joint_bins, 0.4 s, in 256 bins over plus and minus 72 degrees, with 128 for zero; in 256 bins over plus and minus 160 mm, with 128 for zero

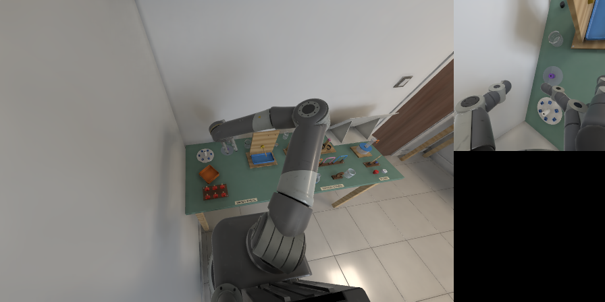R joints 37 65 65 113 78 -76 107, 728 42 278, 66 -23 -72, -75 -17 -64, 59, tips 0 -49 176, 30 125 157, 0 33 178, -30 125 157. Torso joints 915. Base. Camera 15 146 998, 61 -9 -79, -14 -99 0

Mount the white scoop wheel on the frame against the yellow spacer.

109 141 132 94 164 128 136 69 128 132 127 128 126 130 128 122 126 128 126 130 129 128 128 128
